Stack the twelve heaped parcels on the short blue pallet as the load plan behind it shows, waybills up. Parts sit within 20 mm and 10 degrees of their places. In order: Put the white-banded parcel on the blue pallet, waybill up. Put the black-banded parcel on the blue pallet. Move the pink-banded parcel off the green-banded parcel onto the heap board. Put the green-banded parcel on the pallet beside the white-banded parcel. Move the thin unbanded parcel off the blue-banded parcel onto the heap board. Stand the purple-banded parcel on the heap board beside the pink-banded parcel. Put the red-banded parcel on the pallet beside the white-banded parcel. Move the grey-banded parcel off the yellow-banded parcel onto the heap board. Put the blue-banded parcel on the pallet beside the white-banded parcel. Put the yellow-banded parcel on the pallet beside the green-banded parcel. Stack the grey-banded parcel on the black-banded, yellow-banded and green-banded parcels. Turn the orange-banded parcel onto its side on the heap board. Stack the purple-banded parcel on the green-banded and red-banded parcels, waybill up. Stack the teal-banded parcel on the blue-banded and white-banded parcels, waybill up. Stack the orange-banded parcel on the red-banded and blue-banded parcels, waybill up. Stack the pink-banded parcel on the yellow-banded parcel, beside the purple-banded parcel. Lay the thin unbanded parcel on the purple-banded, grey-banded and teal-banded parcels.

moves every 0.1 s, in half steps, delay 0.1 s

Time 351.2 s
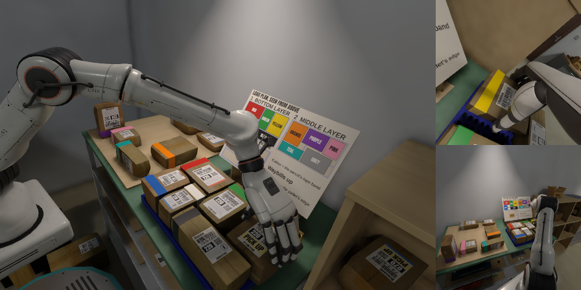C531 R539627358498600498566500424129t522490677i530640678m506640678r482640673l461637651e415534373

Rt500499500i500501500m500501500r500501500
Ri500501500m500502500r500501500l500501499
Rt500499500i500501500m500502500r500502500l500502499
Ri500502500m500502500r500503500l500504498
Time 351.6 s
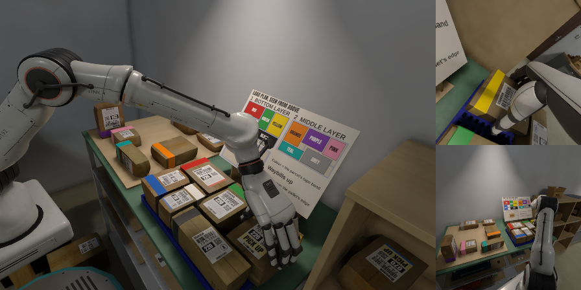C531 R539627358498600499565500424135t521486676i530643678m506642678r482641673l461635652e416535373

R497500501t500498499i500506499m500507500r500507500l499509496
Rt500497499l499509495
Rr500505500l499509495
Rt500499500
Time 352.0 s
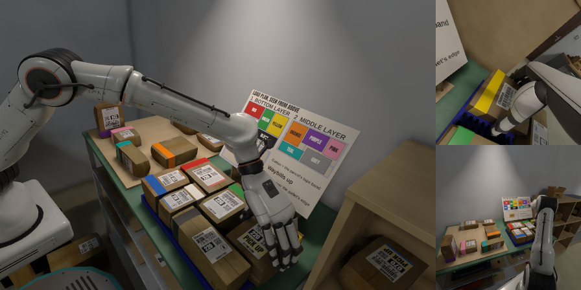C531 R539628358498600498565500424136t521483675i530649677m506649678r482648673l461642649e416535373

R498496499502500501500t500502501
R499488497508500507500l499504498
R500480494513500511500
R501476492517500514500i500499500
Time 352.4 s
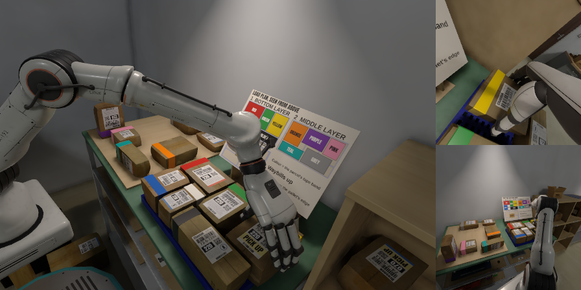C531 R539627358495600502565505424136t521484675i530649677m506649678r482650673l461645647e416535373

R500478494517500514500
R489486509512500508500
R478492522
R474494530
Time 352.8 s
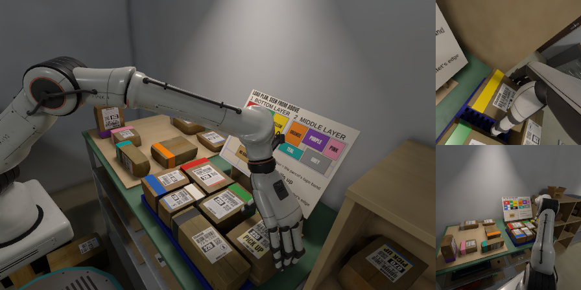C531 R538623359487598512564517426136t521484675i530649676m506649678r482650673l460647646e419538370

R478496524i500499501r500500499
R486498512
hold
hold
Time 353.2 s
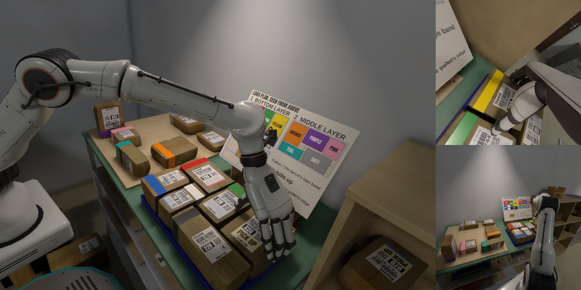C531 R535623363487599511565517426136t521484675i530649677m506650678r482650672l460647646e416535372

Ri500498500
hold
R497498501
R499494497
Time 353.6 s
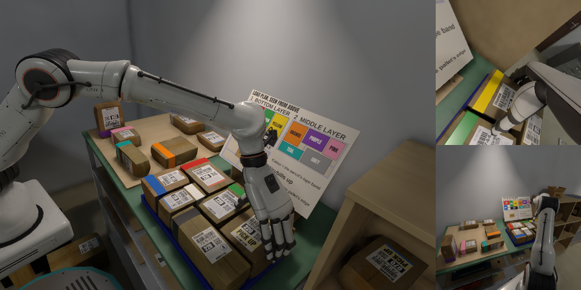C531 R535623363487598511565517426136t521484675i530647677m506650678r482650672l460647646e416535372

R504488493i500501500
R504472493
R498450499
R484442518500496500500
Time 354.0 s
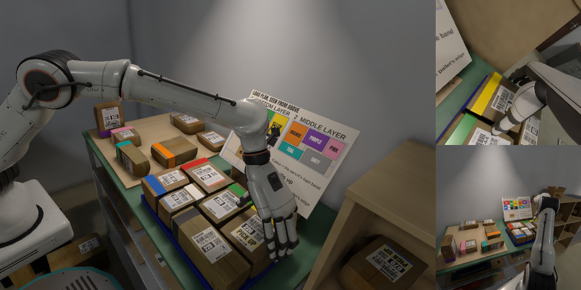C531 R535620362487598512564517426136t521484675i530648677m506650678r482650672l460647646e416535371

R465452544501488498500
R448472565501482496500t500504501i500498501m500495500r500494500l500497502
R439484579501478496500
R434492588501476496500t500504501i500498501m500495500r500494500
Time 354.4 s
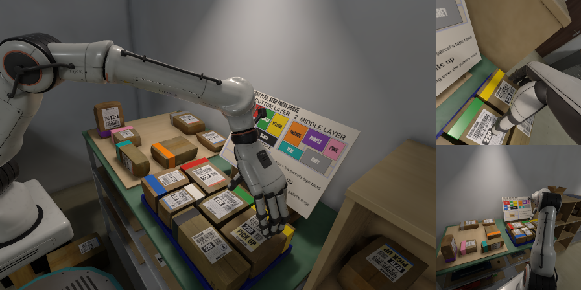C531 R528611373488599511572516432136t522486676i530648677m506647678r482646672l460646647e408528373

R436494591501476496500t500504501i500497501m500496500
R436494595504474495500m499500500l500498501
R439494594503476497500t500509502i500495501m500499500
R441494593503476497500t500501500i500497500m500499500l500501500
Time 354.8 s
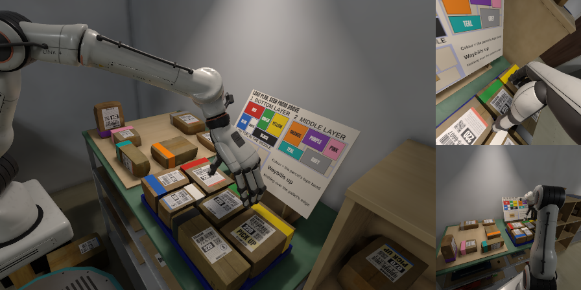C531 R514610393490599509584513447131t522491677i530644678m505643678r482643672l460643648e393520377

R442494597503476497500t500504501i500499500l500499501
R444494598505476497500t500496499i500500499l500503498
R446496598505476497500l500498501
R451494596505476497500
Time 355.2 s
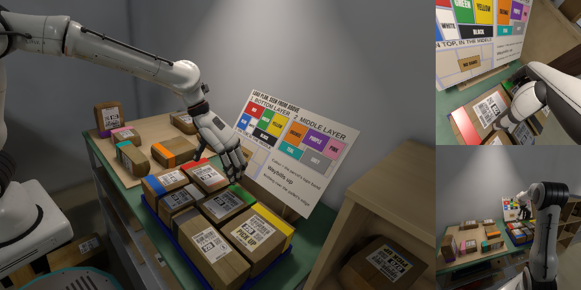C531 R502609414492599509592511464127t522493677i530641678m506642678r482643672l460644647e383516379

R452494598505476497500
R455496597505476497500
R456494599507476498500
R455494601507476498500
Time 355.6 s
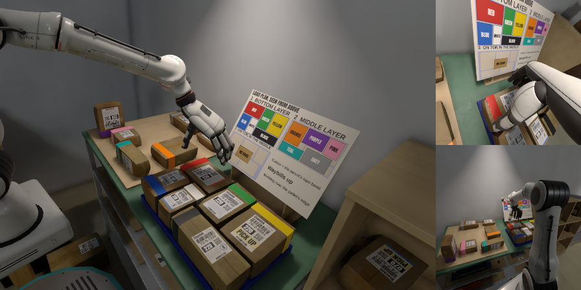C531 R492609436493599510598509481129t522491677i530641678m506642678r482643672l460642649e377514381

R459494602505476497500
R461498603504476499500
R464502602506478500500
R465508604507478498500
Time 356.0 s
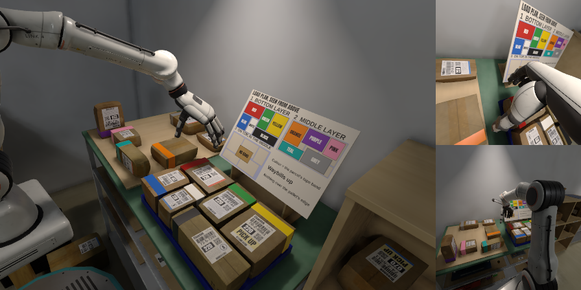C531 R483608458492599511600508499129t522491677i530641678m506642678r482643672l460642649e376515384

R467512605507476498500
R468516601507476498500
R472516602509478499500
R474516603509478499500
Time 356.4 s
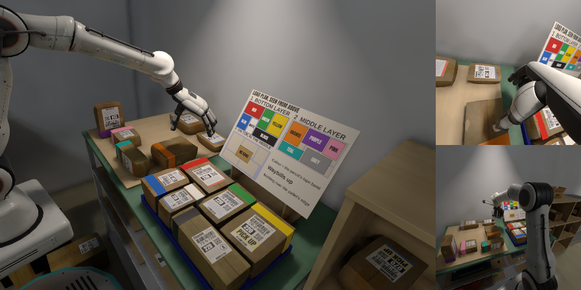C531 R476611481492599513598506517129t522491677i530641678m506642678r482643672l460642649e378517391

R476516603507478498500
R476516603506478500500
R478516604506478500500
R479516607509478499500
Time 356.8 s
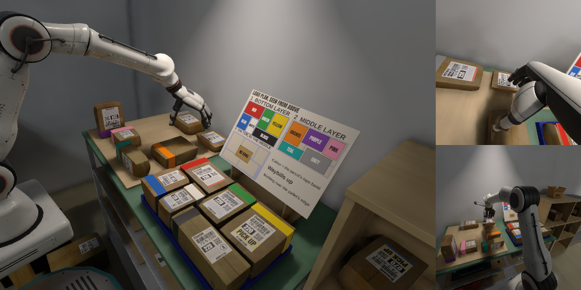C531 R470615504490598514594505534129t522491677i530641678m506642678r482643672l460642649e383521401

R481516607509480499500
R483516606508480501500
R487516607508478501500
R490516606509478499500
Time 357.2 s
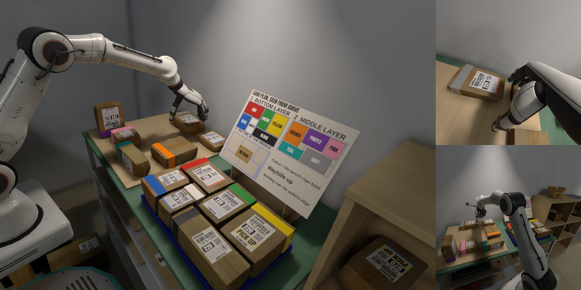C531 R465619528487598516587503549129t522491677i530641678m506642678r482643672l460642649e388530413

R488514605509480499500
R490514599508482501500
R495514582506486500500
R498510554506490500500
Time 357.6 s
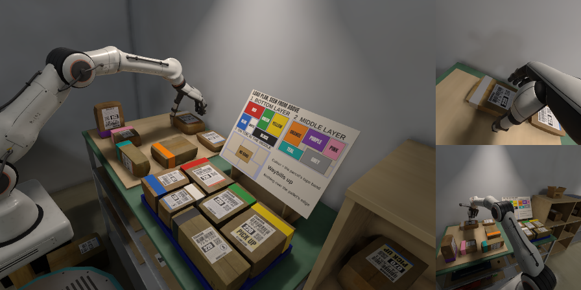C531 R462623550485597517579502562129t522491677i530641678m506642678r482643672l460642649e393544427

R500502521
hold
hold
hold
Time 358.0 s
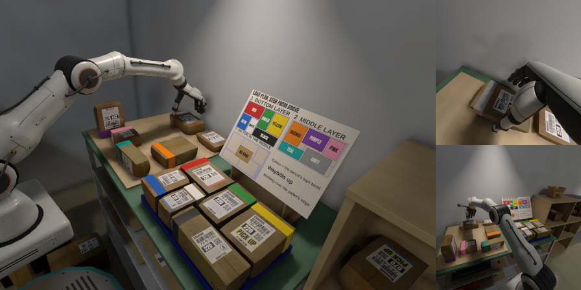C531 R461623555484597518577501564129t522491677i530641678m506642678r482643672l460642649e394550431

hold
hold
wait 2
R504498495
R506498495
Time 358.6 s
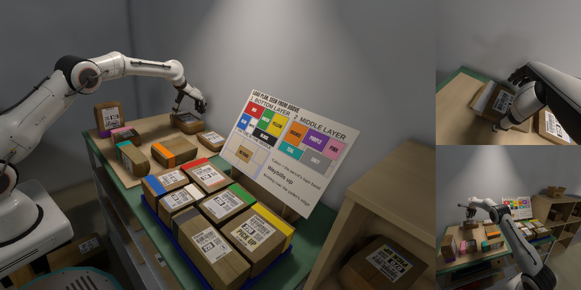C531 R462624555484597518577500564129t522491677i530641678m506642678r482643672l460642649e395550431

hold
hold
hold
R503516497
R505534497
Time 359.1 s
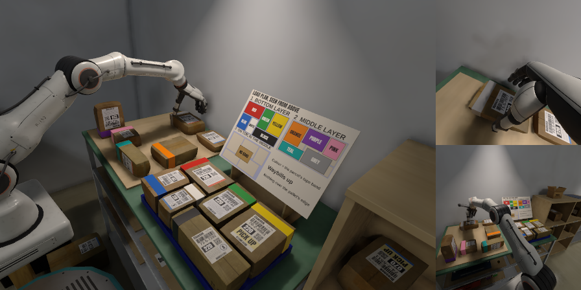C531 R462624555484597518577500564129t522491677i530641678m506642678r482643672l460642649e395550431

R505552497
R503550499
R499542497
R499524497
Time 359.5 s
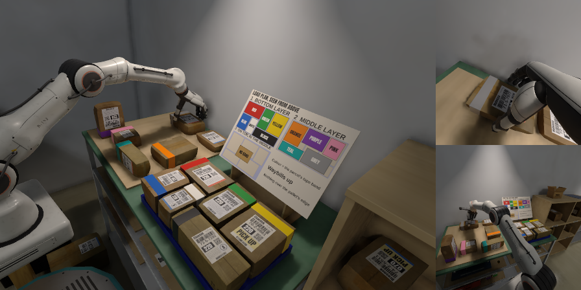C531 R463633555484597518577501564129t522491677i530641678m506642678r482643672l460642649e396553432

R499510497
hold
hold
Rt500503500i500496500m500497500r500496500l500501500
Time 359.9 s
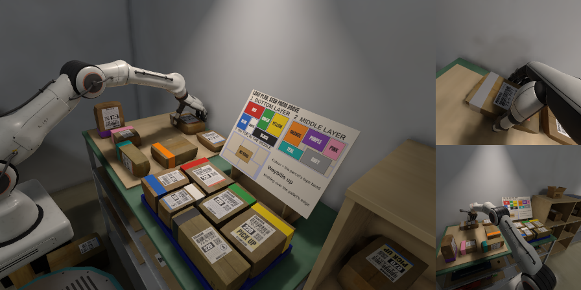C531 R463637555484597518577500564129t522491677i530641678m506642678r482643672l460642649e396554432

Rt500508500i500491500m500492500r500490500l500496502
Rt500511500i500487500m500488500r500487500l500492504
Rt500511500i500489500m500488500r500488500l500490505
Rt500497500i500494500m500495500r500494500l500495502
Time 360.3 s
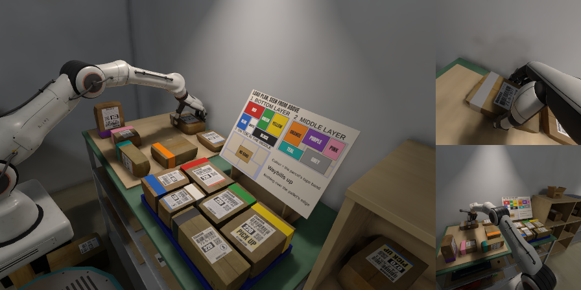C531 R463637555484597518577500564111t522498677i530630678m506632678r482631672l460636651e396554432

Rt499502500i500498500m500501500r500499500l501500500
Rt499512501i500497501m500499500r500499500l500499500
Rt500523502i500494501m500497500r500497501
R501494496t500526502i500490501m500495500l499502499
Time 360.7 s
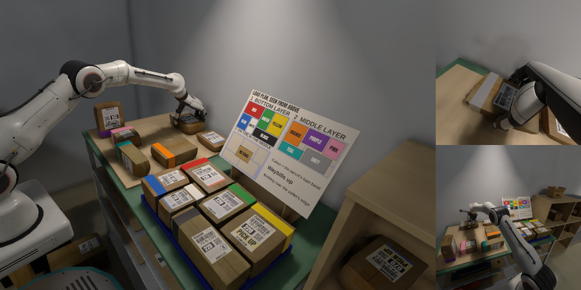C531 R463637555485597518577500564110t522498676i530629678m506630678r482629672l461633653e396554432

R501482496t500523501i500488500l500496502
R501468498m500495500r500496500l501494502
R501456498m500494499
R499458497l501499501
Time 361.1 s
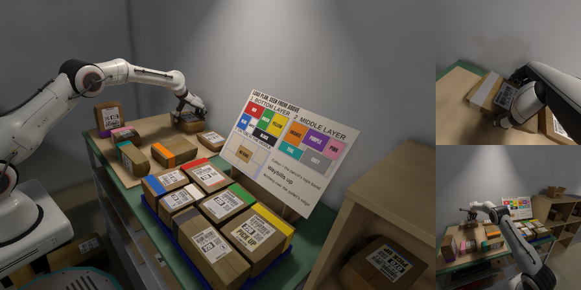C531 R463633555484597518577500564107t524500677i530628678m506628678r482627673l460630654e396553432

R499472497t495523501m500497500r500497500l501500500
hold
hold
R501496498
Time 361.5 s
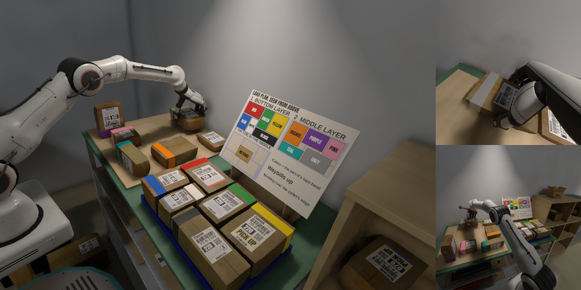C531 R463629555484597518577500564107t522500677i530628678m506628678r482627673l461631654e396552431

R502492494
R505476477
R508458454
R514442429
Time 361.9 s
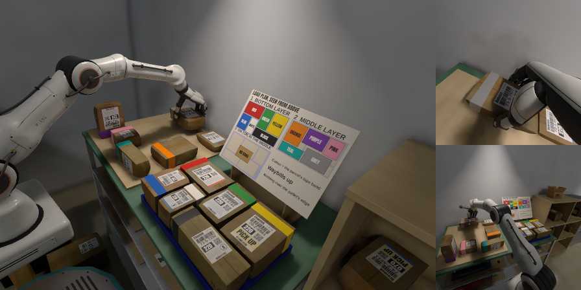C531 R464627552484597518577500564107t522500677i530628678m506628678r482628673l461631654e395550430

R518444411
R520452397498500499500
R521462393
R521468393
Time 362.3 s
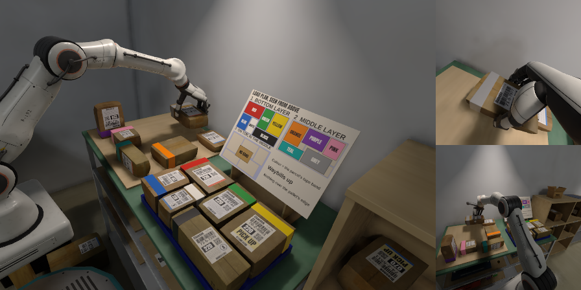C531 R468616533486597519577499564107t522500677i530628678m506628678r482628673l461631654e393536417

R521468393
R519468395
R520468395496498501500
R522468391
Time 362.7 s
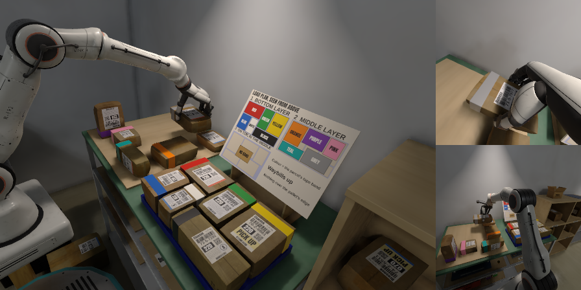C531 R472610510486597519577499564107t522500677i530628678m506628678r482628673l461631654e389525403

R522468391
R520470395
R520470395
R521472393
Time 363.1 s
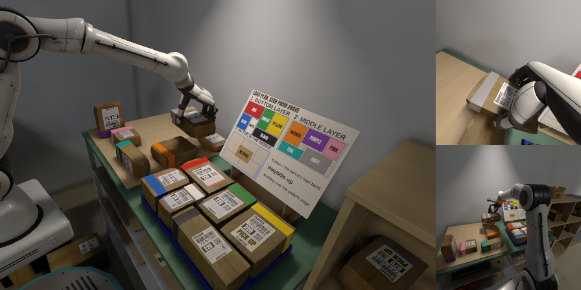C531 R477604487486597518577499564107t522500677i530628678m506628678r482628673l461631654e384519391

R519476393497498501500
R520486389
R522494391
R522502391
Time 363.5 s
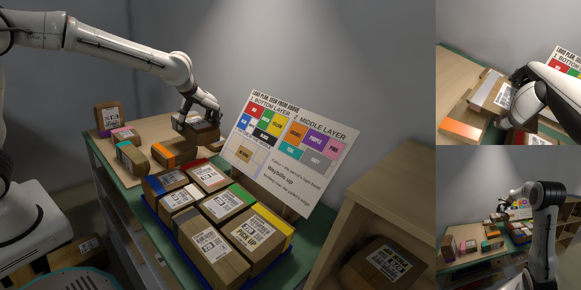C531 R482600464486597518576499564107t522500677i530628678m506628678r482628673l461631654e380515382

R522504390498500499500
R522504390
R520504389r501496500l499498501
R520504389496498501500
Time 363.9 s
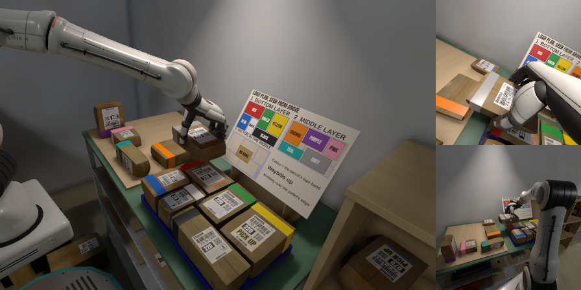C531 R487601440487598517576499564107t522500677i530628678m506628678r482628673l461631654e378514376

R521504393
R522504391l500502499
R522504390
R522502390498500499500
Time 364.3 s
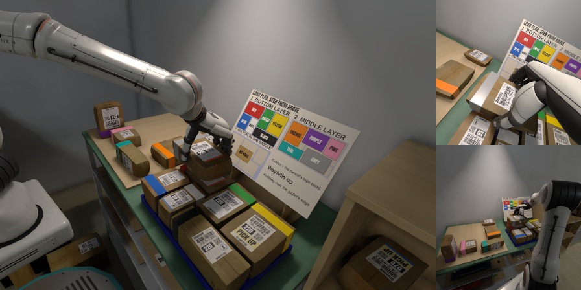C531 R492603417487598516576500565107t522500677i530628678m506628678r482627673l460632653e379514371

R522504390t497522501l499500500
R520506391
R521504393
R521504393498498499500
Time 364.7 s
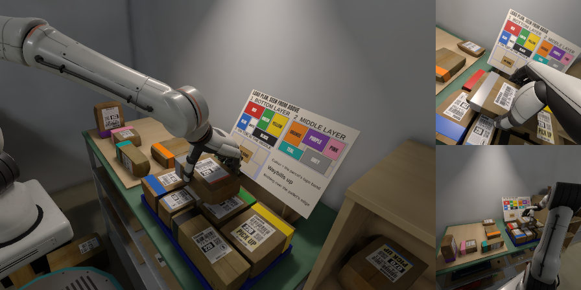C531 R497604393487598516576499565107t522500677i530628678m506628678r483627673l459632653e383515367

R520504395
R520506391l501500500
R520506397
R517512413496500501500
